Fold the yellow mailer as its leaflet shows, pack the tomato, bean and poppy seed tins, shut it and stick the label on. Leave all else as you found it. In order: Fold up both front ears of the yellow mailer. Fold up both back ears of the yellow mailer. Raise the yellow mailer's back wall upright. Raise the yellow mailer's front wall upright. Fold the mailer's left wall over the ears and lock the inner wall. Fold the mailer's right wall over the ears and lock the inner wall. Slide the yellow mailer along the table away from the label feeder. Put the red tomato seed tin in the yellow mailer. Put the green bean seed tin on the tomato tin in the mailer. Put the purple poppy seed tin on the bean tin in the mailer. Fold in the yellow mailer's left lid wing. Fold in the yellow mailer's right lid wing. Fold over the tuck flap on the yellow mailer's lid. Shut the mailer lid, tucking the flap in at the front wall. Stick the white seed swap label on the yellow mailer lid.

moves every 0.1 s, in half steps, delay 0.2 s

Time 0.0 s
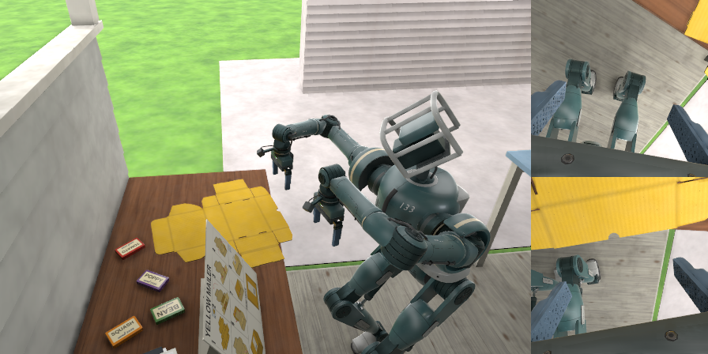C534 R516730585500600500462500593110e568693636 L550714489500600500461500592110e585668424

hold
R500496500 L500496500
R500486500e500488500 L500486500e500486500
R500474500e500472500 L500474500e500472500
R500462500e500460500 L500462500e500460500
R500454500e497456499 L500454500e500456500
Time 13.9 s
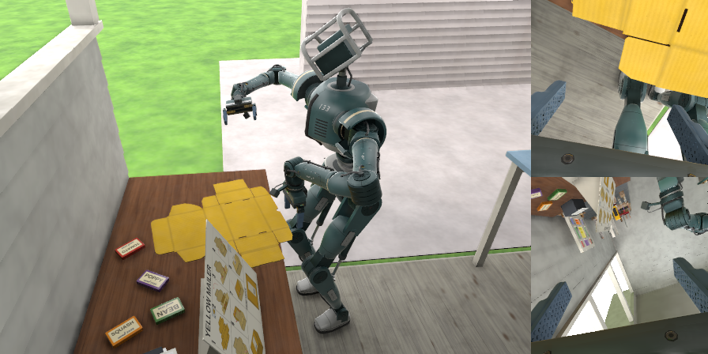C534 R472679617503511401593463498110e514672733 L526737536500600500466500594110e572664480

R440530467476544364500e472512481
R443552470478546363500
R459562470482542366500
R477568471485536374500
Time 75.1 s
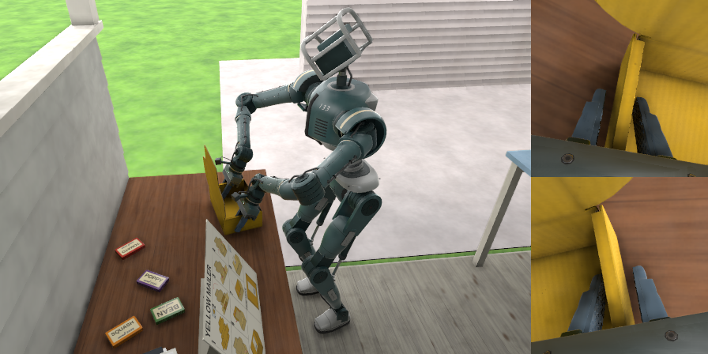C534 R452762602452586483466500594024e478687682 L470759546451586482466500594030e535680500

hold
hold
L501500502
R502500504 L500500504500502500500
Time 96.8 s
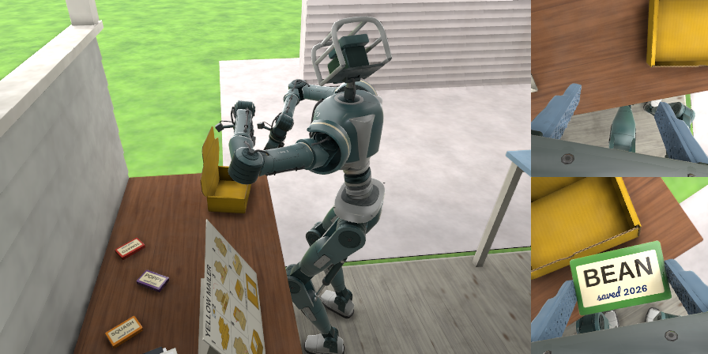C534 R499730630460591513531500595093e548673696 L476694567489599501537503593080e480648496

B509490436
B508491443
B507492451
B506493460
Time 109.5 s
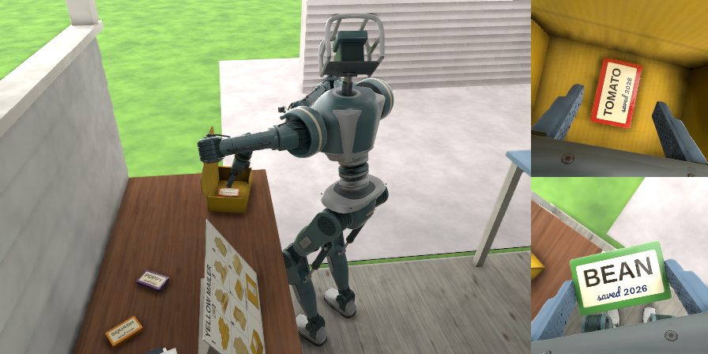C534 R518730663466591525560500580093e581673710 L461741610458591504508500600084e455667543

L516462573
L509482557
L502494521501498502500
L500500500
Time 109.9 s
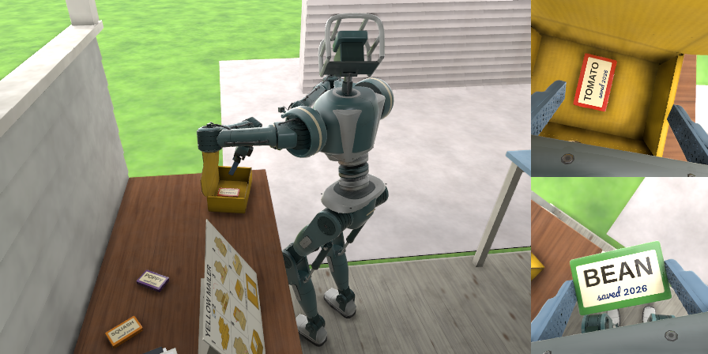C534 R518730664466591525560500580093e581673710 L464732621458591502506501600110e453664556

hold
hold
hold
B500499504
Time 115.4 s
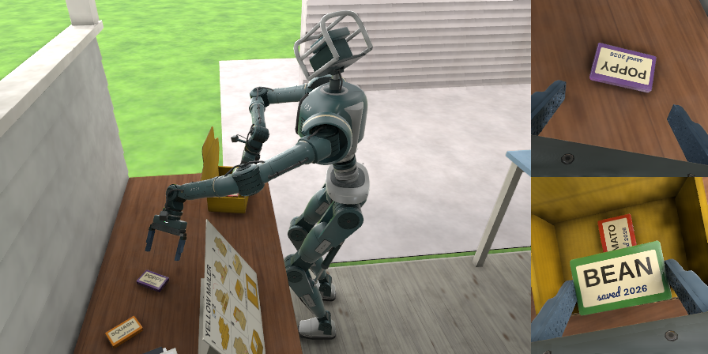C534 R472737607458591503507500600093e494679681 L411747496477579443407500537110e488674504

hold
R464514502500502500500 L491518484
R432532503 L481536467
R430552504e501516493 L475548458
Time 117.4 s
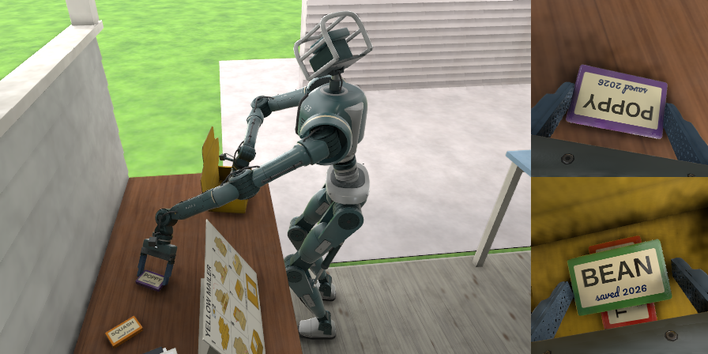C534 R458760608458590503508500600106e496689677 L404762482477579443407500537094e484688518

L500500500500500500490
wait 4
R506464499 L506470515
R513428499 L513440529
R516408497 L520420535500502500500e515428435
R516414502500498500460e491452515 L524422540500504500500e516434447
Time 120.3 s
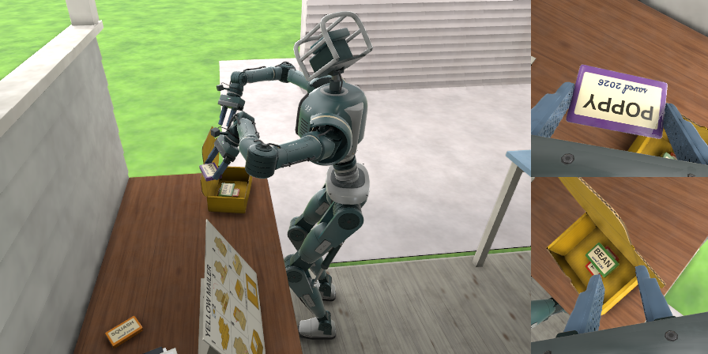C534 R454697646472577443415508552035e526666726 L453697558442578479467500594093e495649497

R481514528492464508500 L533562586502522499500
R478520525492464508500e484516487 L529570583500520500500
R477522523495464509500 L527572582500520500500
R480520524497466508500 L527572582502518499500e459536583
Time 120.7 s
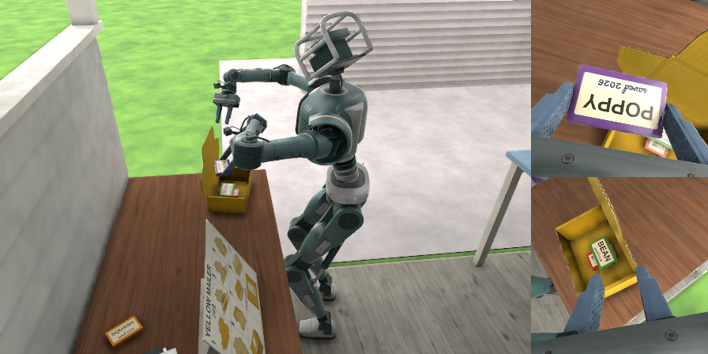C534 R450699652485573433404505528035e523670724 L461708577439579490484500599093e484653511

R488514514498478505500 L526572580502518499500
L527574582500520500500
L528574580500520500500
R502498499500500500500 L526566576502516499500e487546575
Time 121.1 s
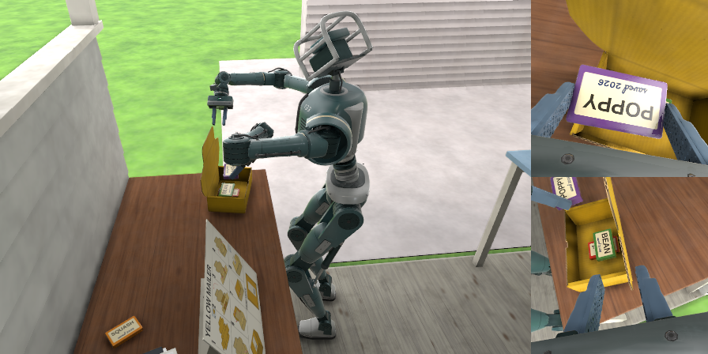C534 R447703656495571429400502508035e520672721 L466724594438579498497500600093e477662529

L516540547502510499500e494524546
L507516517
R500500500
L499498498
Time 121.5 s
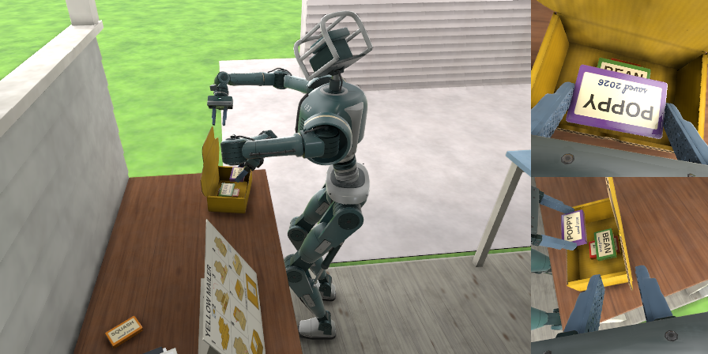C534 R447702656496571429400502508035e520672721 L471735607439579504507500600093e475668539

hold
hold
hold
L499498498
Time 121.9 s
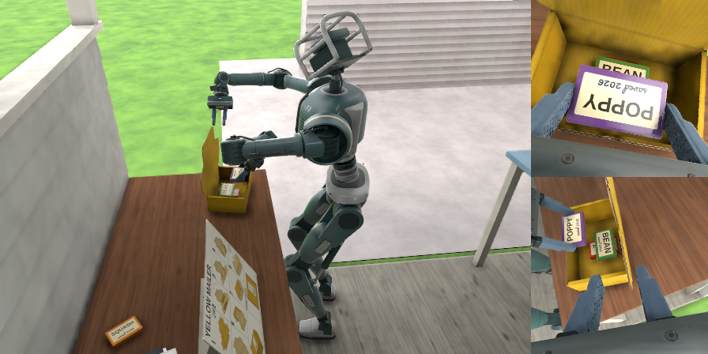C534 R447702656496571429400502508035e520672721 L471735607439579505507500600093e475668539

hold
hold
hold
L469512505
L440524506500502500500
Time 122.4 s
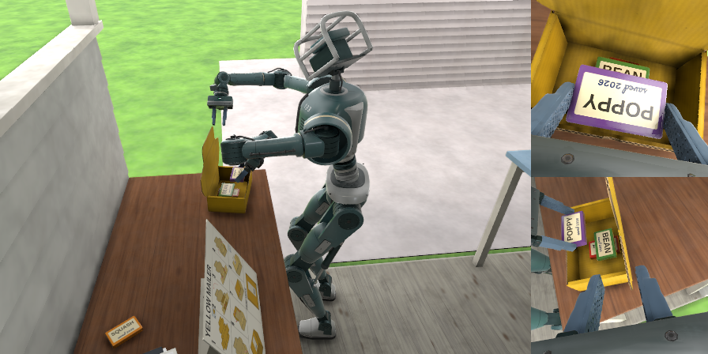C534 R447702656496571429400502508035e520672721 L471735606439579505507500600093e475668539

L433538507
L448548505e502516504
L469552505
L486550504
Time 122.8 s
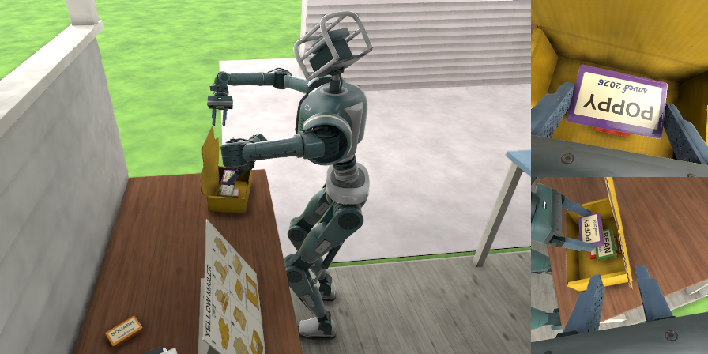C534 R447702656496571429400502508035e520672721 L458742608439579505508500600093e476671538

L498544501
L500534500
L500520500
hold
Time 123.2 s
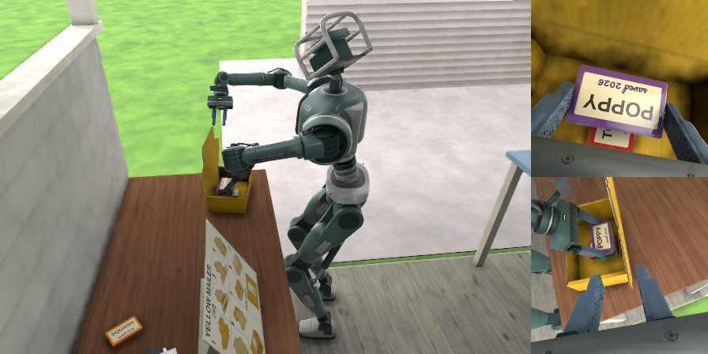C534 R447702656496571429400502508035e520672721 L456752608439579505508500600093e476676539

L502500499
hold
L500500500500500500513
hold
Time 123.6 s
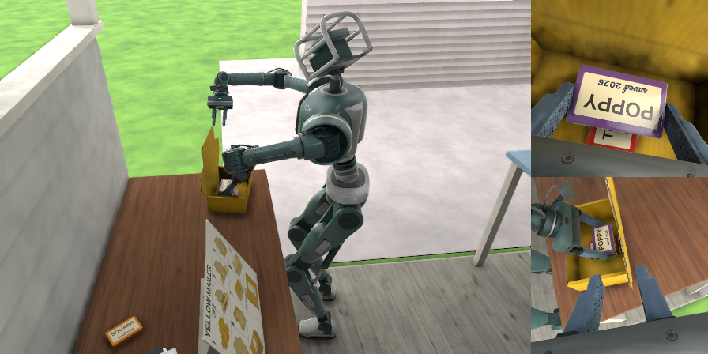C534 R447702656496571429400502508035e520672721 L457753608439579505508500600093e476677539

L500500500
hold
hold
hold
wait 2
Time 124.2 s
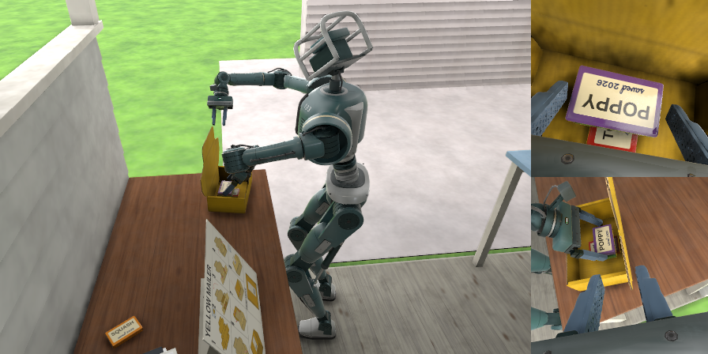C534 R447702656496571429400502508035e520672721 L456753608439579505508500600106e476677539

hold
L502502499
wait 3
R487514475500502500495 L505470496500500500504
R477528451499502498500 L510440493e496460485
R481540436 L514422492500506500500e497446482
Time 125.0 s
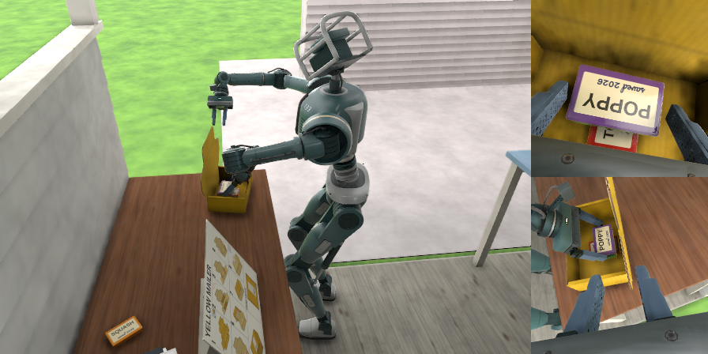C534 R447702655495571429400501508034e519672720 L457753608439579505508500600106e476676538

R490546437500502500492 L517424493500512500460e500448474
R495548439 L515440494501522502460e504458459
R495546443500500500500 L512460493503532501460e509468450
R495542448 L507474491503536501460e513470440
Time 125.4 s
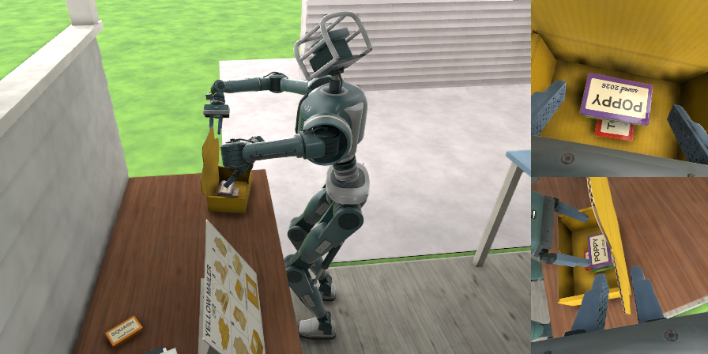C534 R444711642495571429400502509022e513676714 L460737606439579509514499599105e476666532

R496538456500500500478 L503478488503538501460e519472437
R500522474 L501470482503538501460e526464428
L498462475503538501460e535462420
L491454469503538501464e544452416
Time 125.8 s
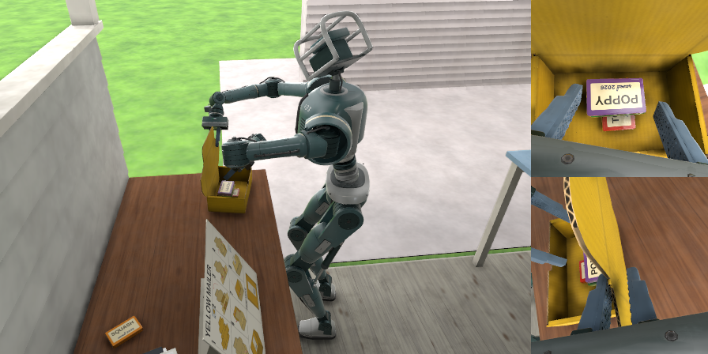C534 R443720632496571429400503509009e510680710 L461731604443577527540498592069e480659519

L486446462503538501500e555450415
L485438456502538499500
R500500500 L484434453502538499500
L482434453502536499500
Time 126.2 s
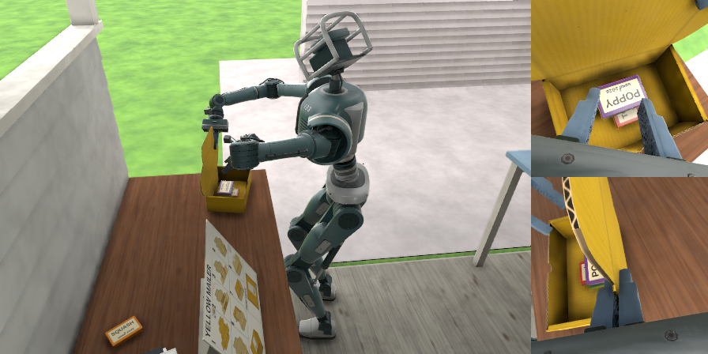C534 R443720632496571429400502509002e510680710 L459720597451576543564497577033e491649501

L480436454503534501500
L479442457503534501500
L478448455503534501500e545520457
L478454455503536501500e532538464
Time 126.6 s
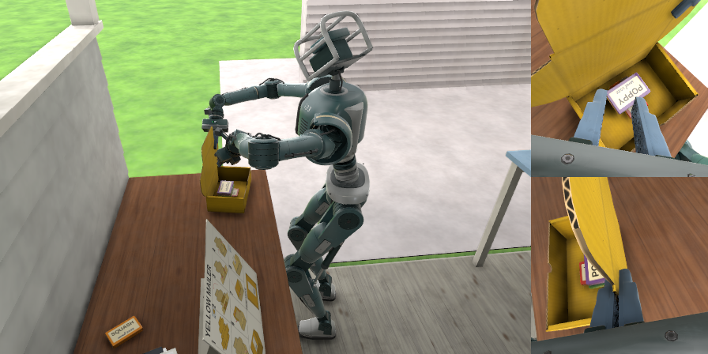C534 R443720632496571429400502509002e510680710 L455706587463575555581496559028e505642490

L476462454502540499500
L472470455503542501500
L471486458504540500500
L470500461504540500500
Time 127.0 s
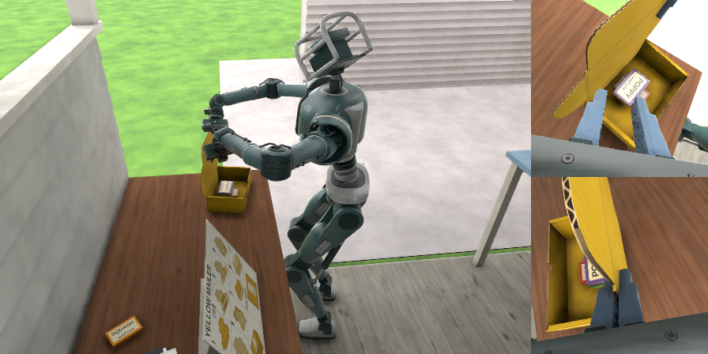C534 R443720632496571429400502509002e510680710 L450696577478573564593496536028e510649484

L466512462505540502500
L460522467503540503500
L445528474503536501500
L432530490503528501500e434508559
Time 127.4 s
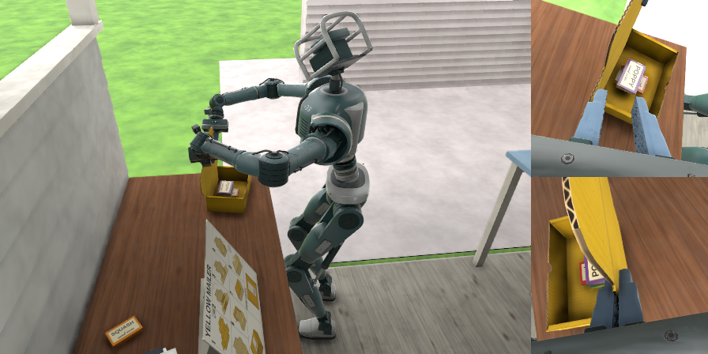C534 R443720632495571429400502509002e510680710 L443697568496571570600497509028e505653487

L422528512501516502500e433510568
L429532526e439524566
L452552530e459542546
L477572523e475542528
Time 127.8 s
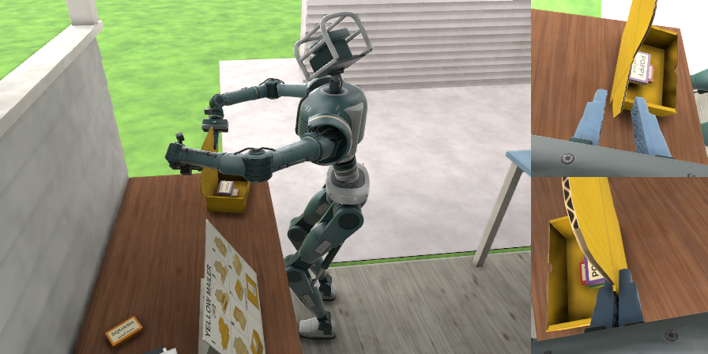C534 R443720632495571429400502509002e510680710 L429703568508571570600497491028e491657500

L497582519501498502500e490536511
L517576514501500502522
L540548513
L556520513
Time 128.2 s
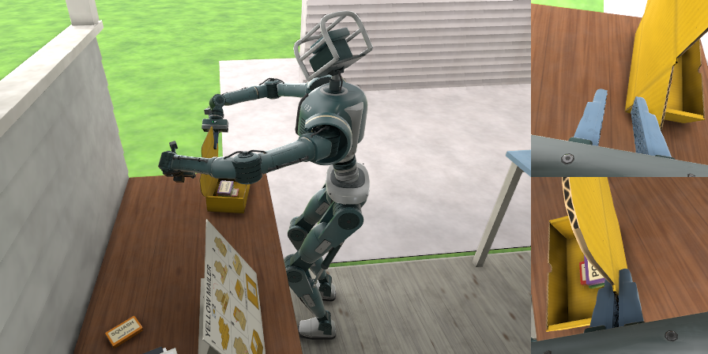C534 R443720632495571429400502509002e510680710 L425718573508571570600498491030e488665504

L558504519500498500500
L551502532
L533502551e495490504
L517504565e480490524
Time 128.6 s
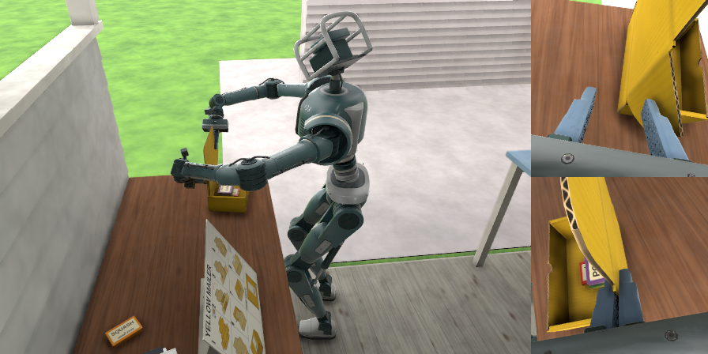C534 R444720632497571429400502506002e510680710 L435722576507571570600498492050e493665497

L509504570
L505500563
L503498533
L500498511
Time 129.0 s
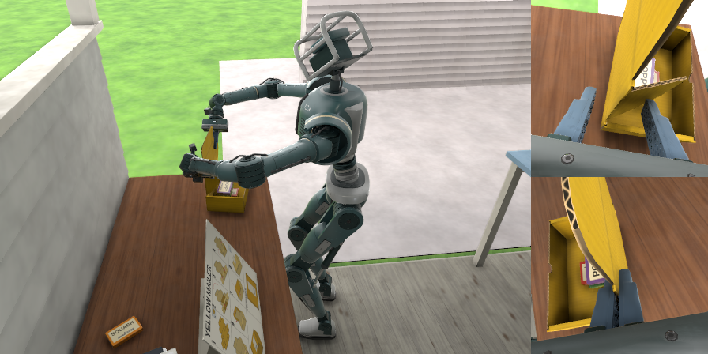C534 R443720632495571429400502509002e510680710 L439723588508571570600497491050e489664503

hold
L499500503500500500460
L501500502500500500460
L500500500500500500460
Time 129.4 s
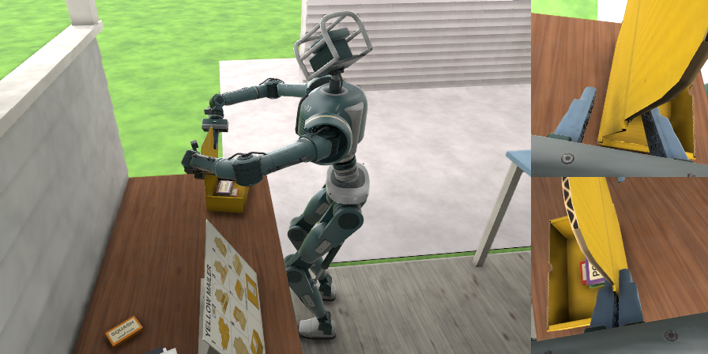C534 R443720632495571429400502509002e510680710 L439723591508571570600497492050e488664503

L500500500500500500461
hold
L498500501
L500500500
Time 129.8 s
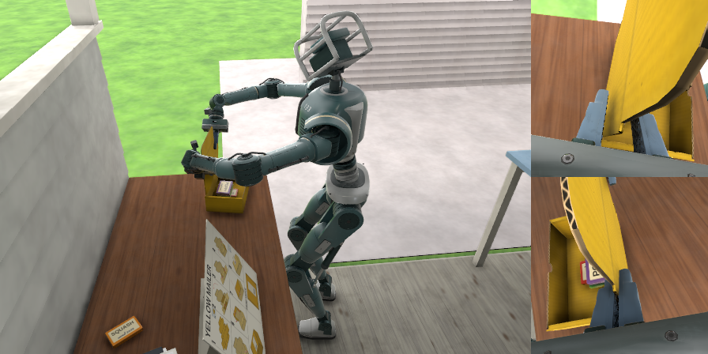C534 R443720632495571429400502509002e510680710 L439723591508570571600497491016e488664503

hold
hold
hold
R498500501501502502526
hold
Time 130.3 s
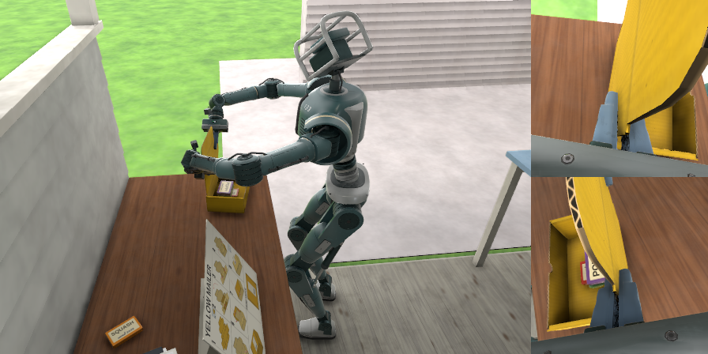C534 R443720632496571429400503508002e510680710 L439723591508570571600498491006e488664503

hold
R500500500500500500500
hold
hold
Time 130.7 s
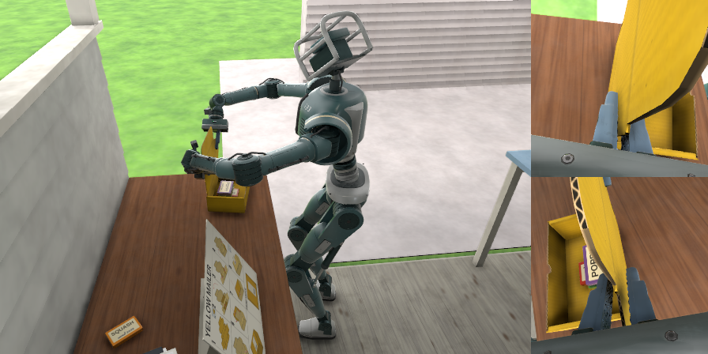C534 R443720632495571429400502509025e510680710 L439723591508570571600497491006e488664503

R500492511
R502470540501500502500
R503452566
R505444576499500503500
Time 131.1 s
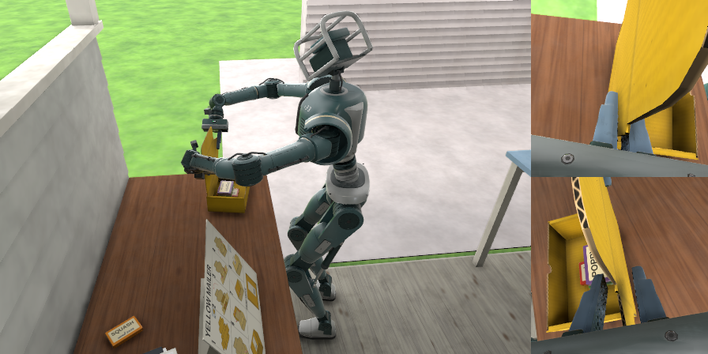C534 R443719633495571429400502509028e511679712 L439723591508570571600497491006e488664504

R491450569499498503500e516472521
R458464553501498502500
R436490534
R442526512500500500500
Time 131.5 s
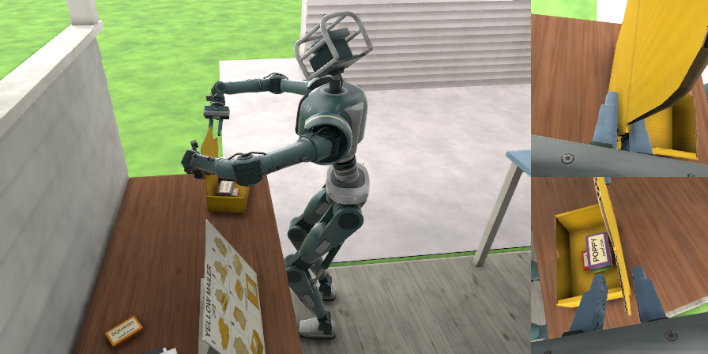C534 R442708648494570429400500508028e513673715 L439723591508571570600497491006e488664504

R462556499
R484578489
R506576484501502502522
R533554481e522524521
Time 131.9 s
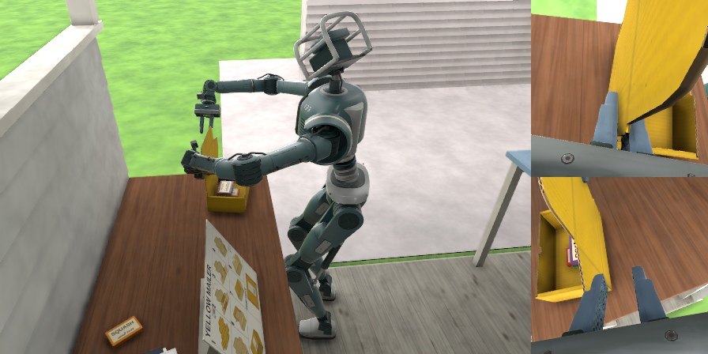C534 R432715651495570429400501508028e508678708 L439723591508570571600497491006e488664504

R551526478500500500500e532508534
R557510471
R545506459
R526506443
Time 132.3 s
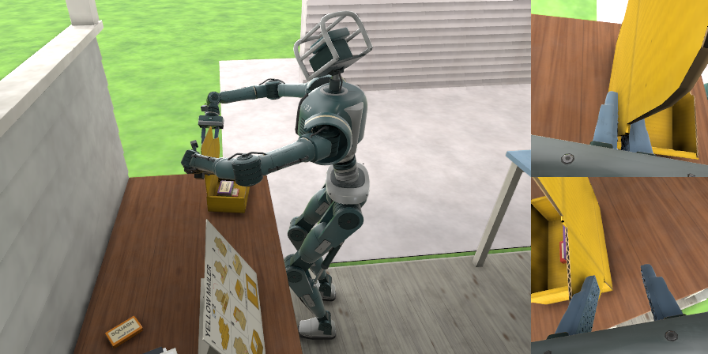C534 R439724647494571429400500509050e513681713 L439723591509570570599498490006e488664504

R506506432
R497506427
R496502436
R498500464
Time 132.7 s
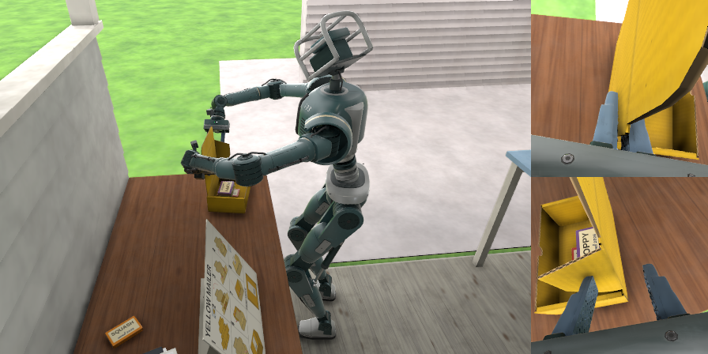C534 R443725636494571430400500508050e511682711 L439723590508570571600497491006e488664503

R499500487
hold
R499500498500500500460
R499500498500500500460
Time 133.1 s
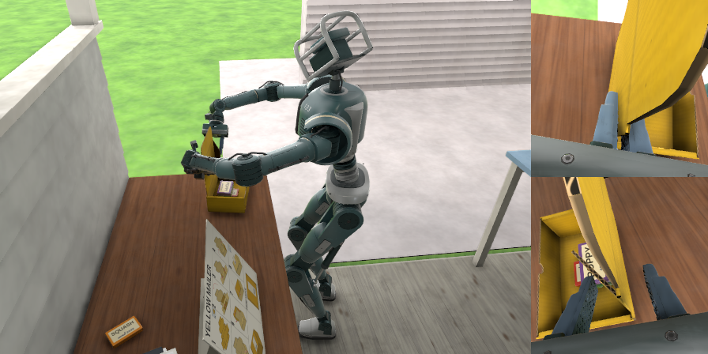C534 R443725630494571430400500508050e510683709 L439723590508571570600497492006e488664503

R497498499500502500460
R498498501500502500462
hold
hold
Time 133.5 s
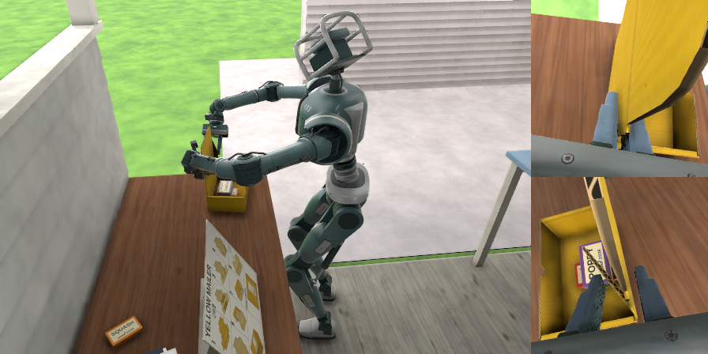C534 R443725629494571430400500508024e509682708 L439723591507570571600498492006e488664503

R500500500
hold
hold
hold
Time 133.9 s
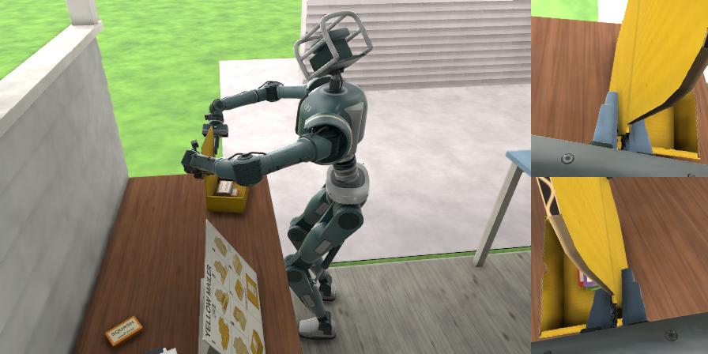C534 R443725629497571429400501506006e509683708 L439723591507571570600499490006e488664503

L507500497498496496510
L512500493498496496522
L516500487
L514500481499500498522
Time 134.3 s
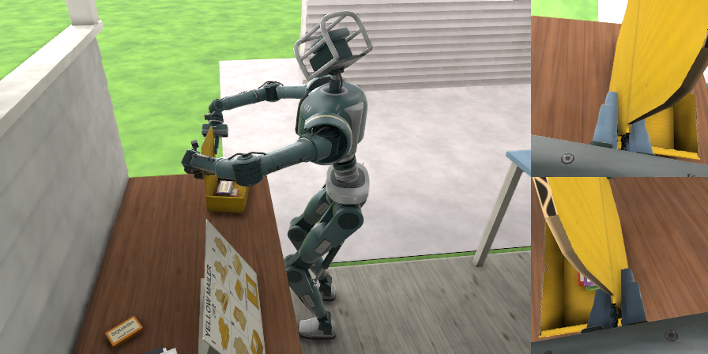C534 R443725629497571429400501506006e509683708 L440723591507571570600499491015e489664502

L514500472
L512500462499500498512
L507502447
Re504502505 L501494436500500500505e528496468
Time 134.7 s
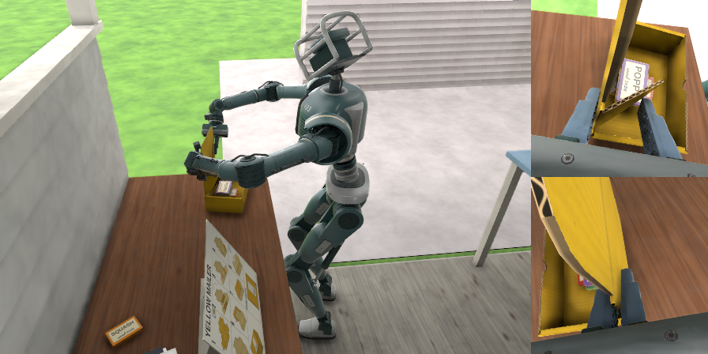C534 R443725629496571430400500507005e509682708 L442723586507571570600498492047e492664498

Re502494506 L491466445e526482474
L482432462501498502500e515472485
L469420479499498503500
L457424486
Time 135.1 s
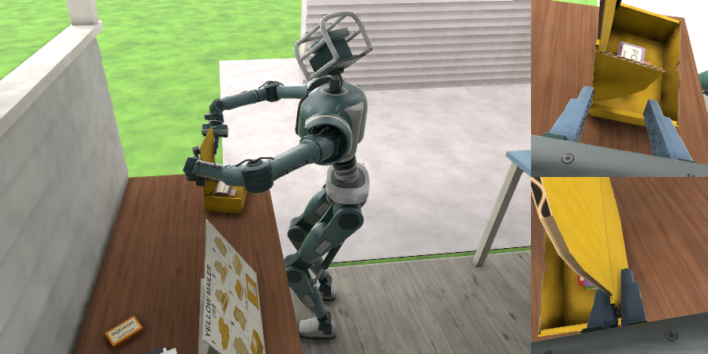C534 R443725629494571430400500509005e509682709 L442718575507570571600498492055e497661493

L442434501
L434450518498500501500
L443462544492500501500e453474564
L462472569484500503500e455464572
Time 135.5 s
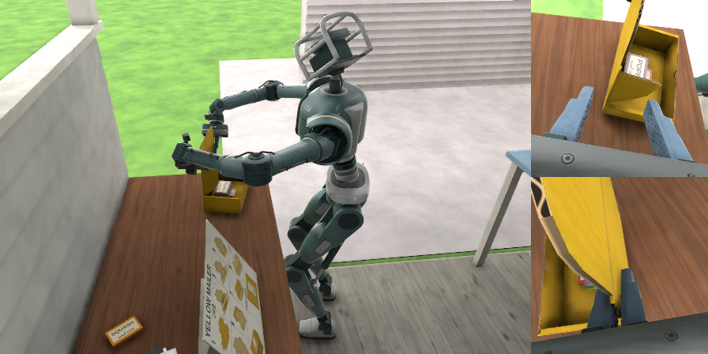C534 R443725629494571430400500509005e509682709 L432703573506571570600499493055e492657499

L486482589476498504500e459456577
L502490600471498504500e467456580
L507492602469500505500e468456592
L508492610471500504500e470458607
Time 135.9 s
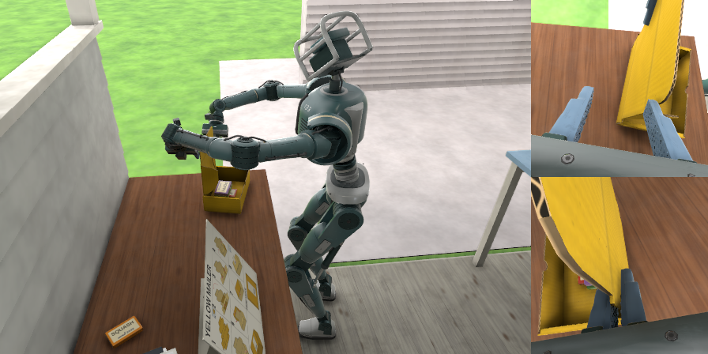C534 R443725629494571430400500508005e509682709 L426698589505579561600500493055e484649514

L513506627470498502500e474466622
L518518638471496504500e480474631
R496504500502500499500 L494506496500498500500
L492502497
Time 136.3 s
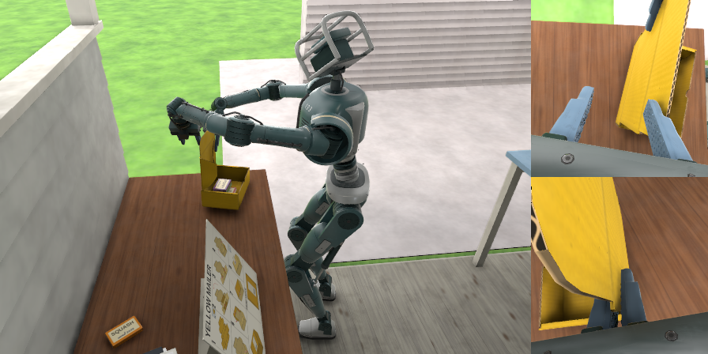C534 R443724634492568427401500510005e512682711 L427691602506589545599499489055e480642529

hold
hold
hold
L484498498
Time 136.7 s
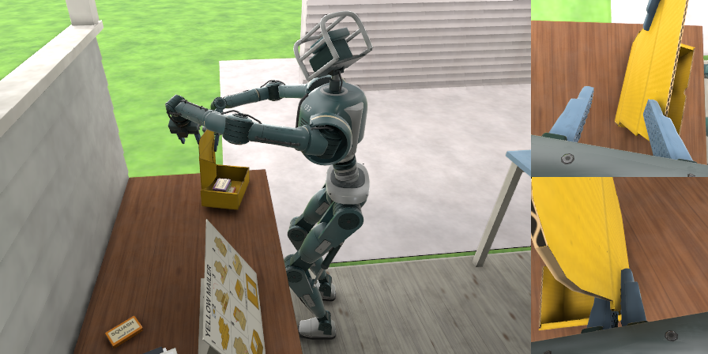C534 R442724634493568427401500510005e512683711 L426692601506589544599499489055e480642529

L474494500
R498504496502500499500 L480500519498500501500
R499506492504500498500 L495506539494502501500
R499506492506500498500 L502510551492502501500e494494551
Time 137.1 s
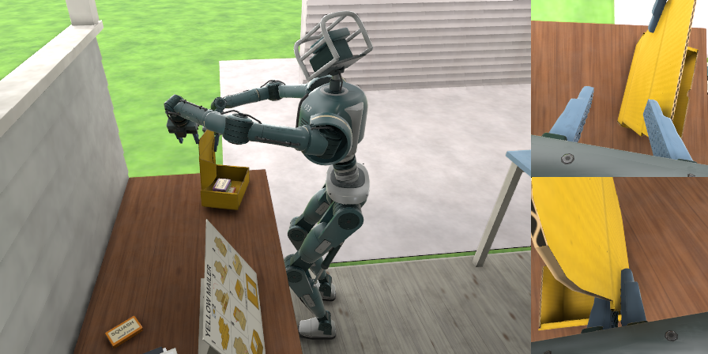C534 R442724634493569428401500510005e511682711 L422691601505589545600499491055e479643532

R499506492506500498500 L505510552493502503500
R499506492506500498500 L504510550493504503500
R499506492506500498500 L504512549492504501500
R498506494504500498500 L502512551492502501500
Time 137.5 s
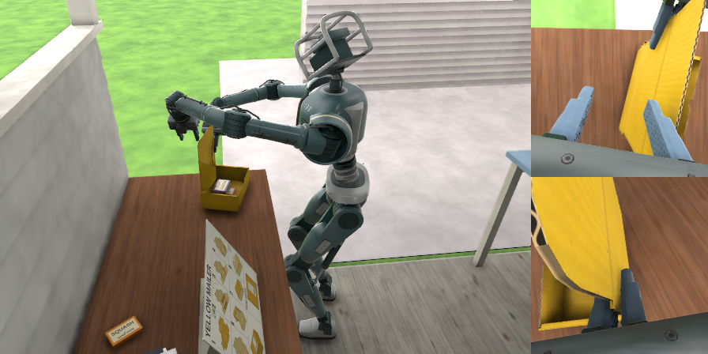C534 R442725632493572431401501510005e509681709 L423693611504592540599500489055e478643543

L504510549493502503500
R501504502 L502506530
L500502511
hold
